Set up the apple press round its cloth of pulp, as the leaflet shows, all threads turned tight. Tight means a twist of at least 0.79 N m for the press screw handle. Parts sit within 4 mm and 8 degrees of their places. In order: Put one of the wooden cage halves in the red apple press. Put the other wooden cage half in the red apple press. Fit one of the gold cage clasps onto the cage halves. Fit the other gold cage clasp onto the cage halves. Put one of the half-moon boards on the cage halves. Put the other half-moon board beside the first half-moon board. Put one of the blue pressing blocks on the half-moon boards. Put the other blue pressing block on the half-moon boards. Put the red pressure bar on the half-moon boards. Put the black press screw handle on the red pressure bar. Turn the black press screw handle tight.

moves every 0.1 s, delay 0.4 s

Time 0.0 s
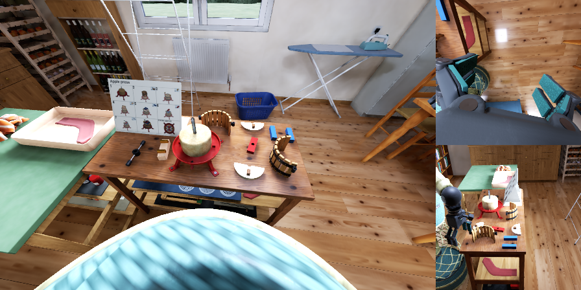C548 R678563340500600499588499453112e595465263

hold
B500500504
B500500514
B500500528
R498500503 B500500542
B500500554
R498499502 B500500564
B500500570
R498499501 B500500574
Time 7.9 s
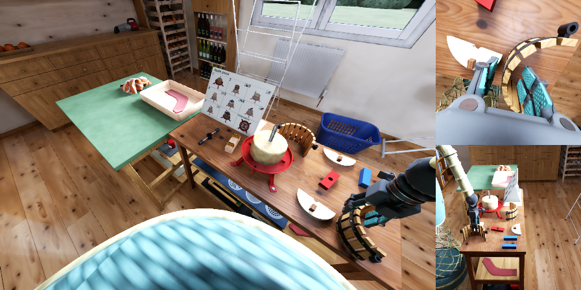C548 R617627288500600500575500434051e581459258

R499500500500501500460
R499500500500501500460
R500500500500500500460
R500499500500500500476
hold
hold
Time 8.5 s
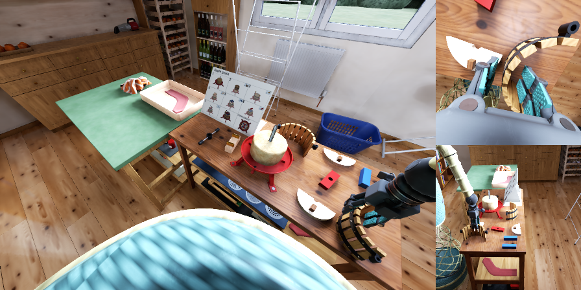C548 R616627288500600500575500433043e581459259

hold
Re503499497
Re508499493
Re510499491
Re510499490
Re511500490
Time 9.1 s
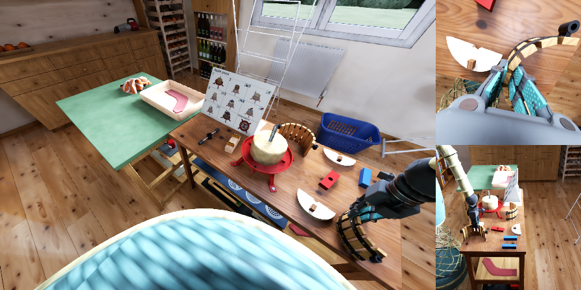C548 R616627288500600500575500433015e581459259

Re511500490
Re511500491
Re510500491
Re510500491
Re511500490
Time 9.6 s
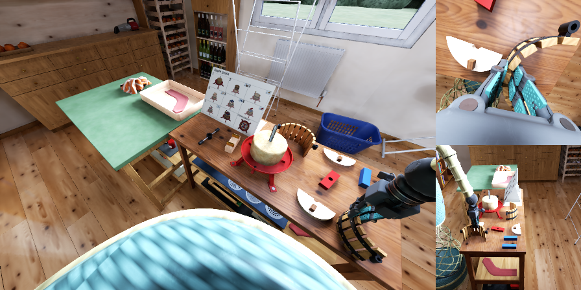C548 R616627288500600500575500433015e586459254

Re511500490
Re510501491
Re511501490
Re512501490
Re511501490
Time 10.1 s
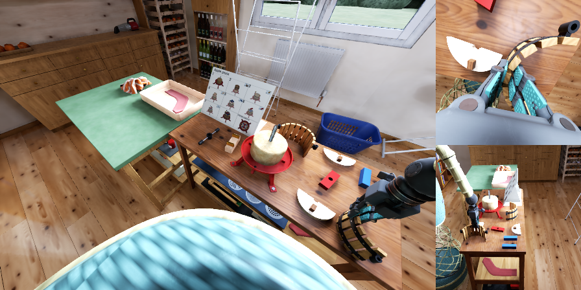C548 R616627289499600500575500433015e593459249

R500499500e512502489
Re513502489
Re513502489
Re513503488
Re514503487
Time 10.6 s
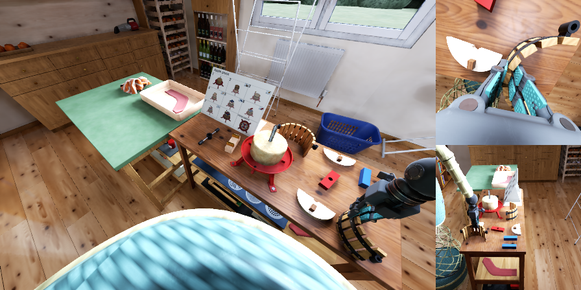C548 R616628289499600500575500433015e599460244

Re515504487
Re515504487
Re516505487
Re517505486
Re517506485
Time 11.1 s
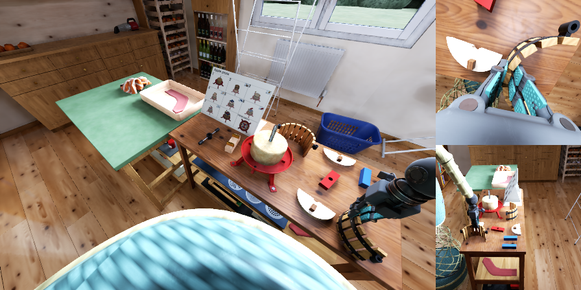C548 R616627289500600500575500433015e606461238

Re518507484
Re519508484
Re521509483
Re522511482
Re522512482
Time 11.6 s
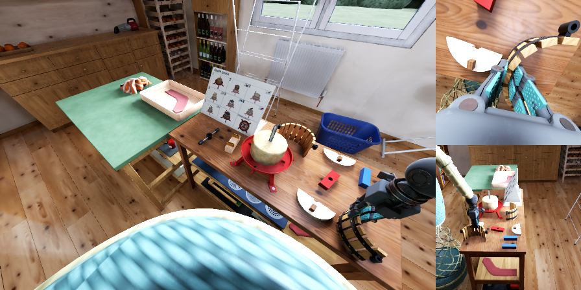C548 R616628289499600500575500433015e615464232

Re523514482
Re524515481
Re524517480
R500499499e524519480
Re525520480
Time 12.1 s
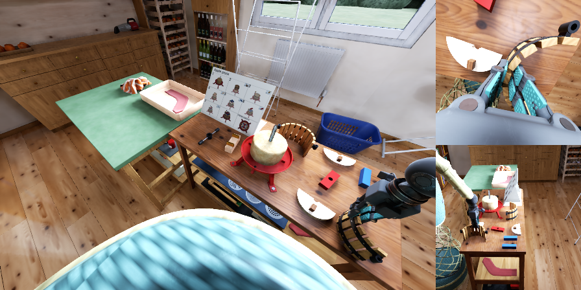C548 R616628289500600500575500434015e626470223

Re525522480
R499499500e525524481
Re525526481
Re524527481
Re523529482
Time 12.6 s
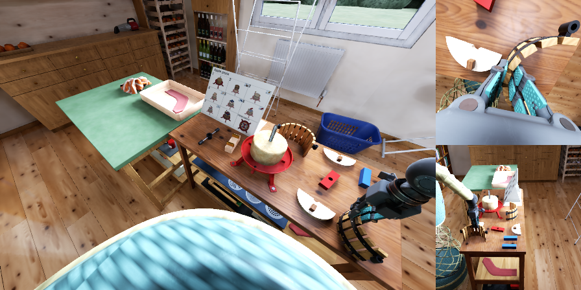C548 R616628289500600500575500434015e640480213

R500499500e523530483
Re522530484
Re521531485
R499499500e520532486
Re518532487
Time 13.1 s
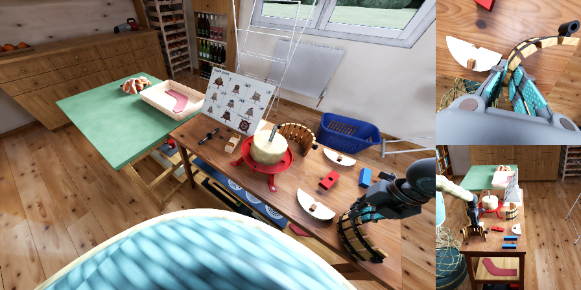C548 R616628289500600500575500434015e653494203

Re517532488
Re515532490
Re514531490
Re513531491
R499495500e510524492
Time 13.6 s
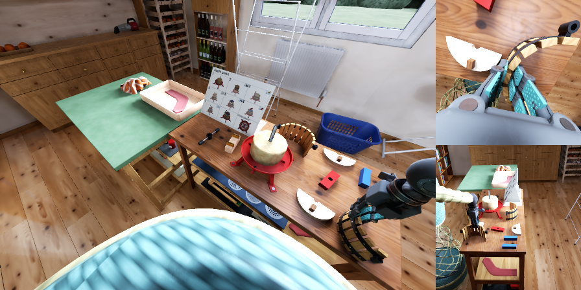C548 R616628289500600500575500434015e664511195

R498485500500499500500e503510493
R494475504500497500500e497494498
R485468511500494499500e492478512
R477466518500490499500e489468525
R472467521499485500500e488467530
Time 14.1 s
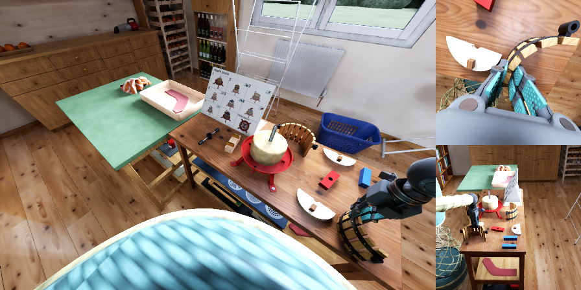C548 R616627289500600500575500434015e671527190

R470467523500482500500e487469532
R468466524500482500500e486470533
R466465526500483501500
R464464528500483501500
R465464528501483500500
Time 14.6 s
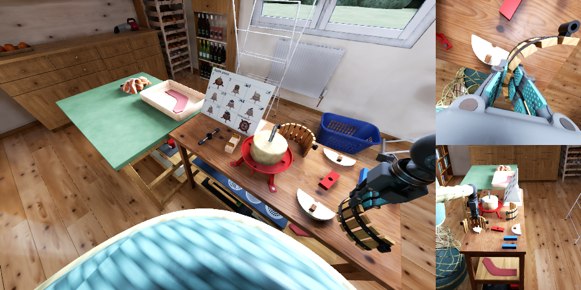C548 R609613294500600500582500443015e667517197

R465464527501483500500e482477533
R465464527500483500500e483481533
R465465527500483500500
R465465527500483501500
R465464526500483501500e480484531
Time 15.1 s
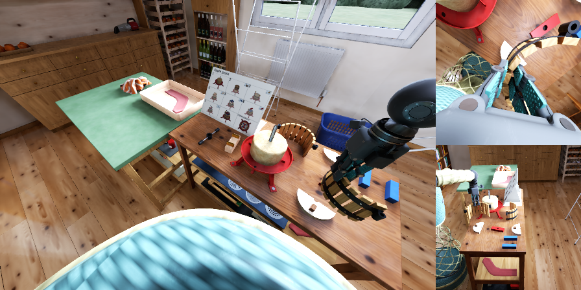C548 R592595307500600500596500472015e657500216

R465465526501484500500e476482529
R465465527501484500500e472480528
R465467526500483500500
R466471526501482500500
R470481525501481500500
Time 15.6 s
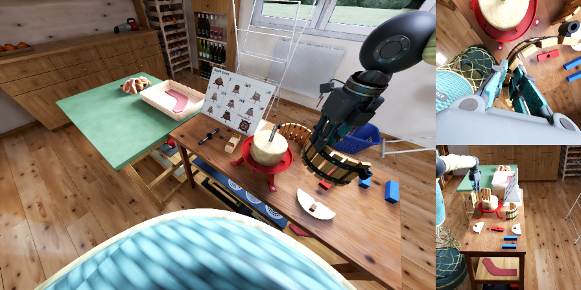C548 R572574323500600499600500507015e647490233

R474492521500481500500e488503531
R478505517500481500500e494509530
R483518513501481500500e498512528
R488530509501482500500
R493542505500483500500
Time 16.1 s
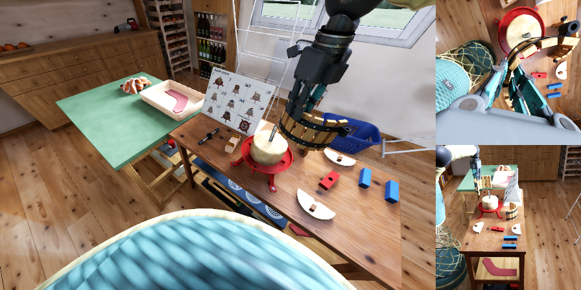C548 R554559336500600500592500539015e633482249

R496547503500484500500e508522522
R499542501500487500500
R501530500500491500500
R500515499501495500500
R499504499501498500500
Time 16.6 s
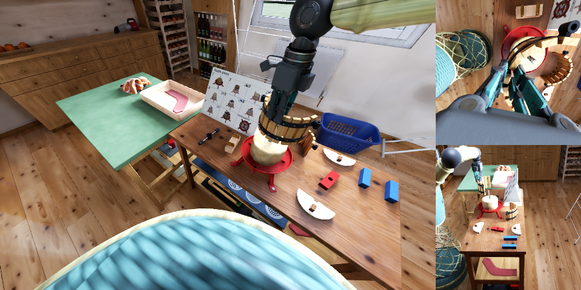C548 R545571343500600500573500568015e632489264

hold
R500499500
hold
hold
hold
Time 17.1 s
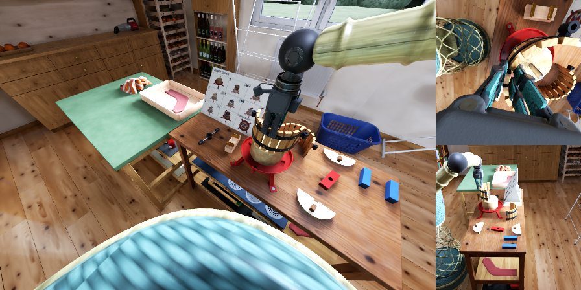C548 R545585343500600500562500578015e634496269

R497510499
R494523498500501500500e498506511
R494535499e498511516
R497540500500501499500e498513518
R499537500
R500530500
R501521501
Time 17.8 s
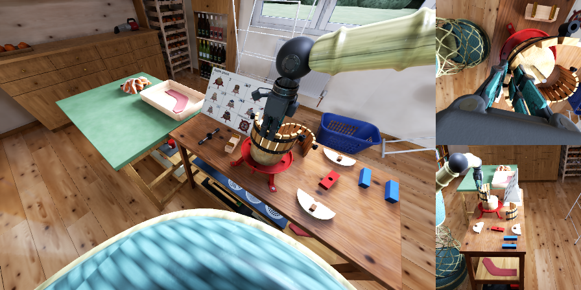C548 R544590343500600500563500578015e634497272

R501515501
R501509501
R500504501
hold
R500500500
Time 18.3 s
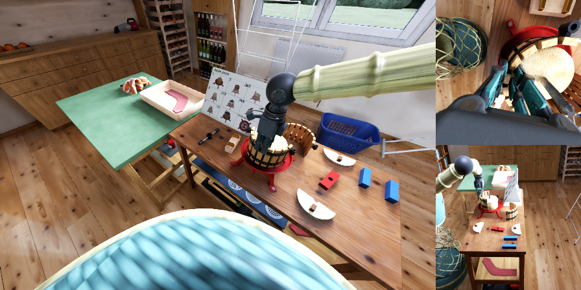C548 R543607343500600500563500577015e633502279

hold
hold
R500501500500500500515
hold
hold
hold
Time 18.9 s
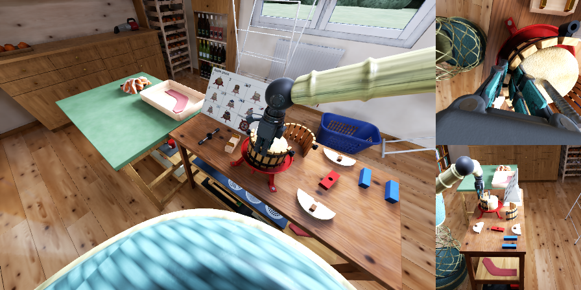C548 R543611343500600500563500577015e633503280

hold
hold
R500489500e503499495
R500477500e504495490
R501462500500501500500e503488484
R504452502e502484480
